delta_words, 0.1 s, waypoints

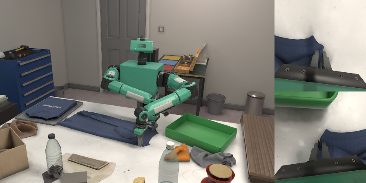R 129 872 1578, -1 100 0, -43 0 -90, 11. L 34 872 1389, -1 100 1, -42 0 -91, 11. Base. Camera 1687, 1 35 94, 100 -2 0

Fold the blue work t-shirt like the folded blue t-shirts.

R left 1 down 3 near 1 tipaway 0 close 1 L right 1 down 4 away 1 tipaway 0 close 1 B500500500
